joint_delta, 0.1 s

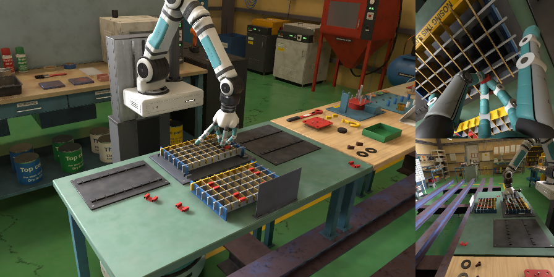R joints -14 22 122 3 45 11, 448 109 82, -15 0 -99, 99 2 -15, 8, tips 0 -13 148, 100 -33 140, 7 9 147, -7 9 147, -105 -34 137. Torso joints 721. Base. Camera 1483 -751 703, -73 55 -41, 59 81 3

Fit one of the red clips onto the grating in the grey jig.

R495507502505494491492t500507497i504499496m497493496r501495498l500500500
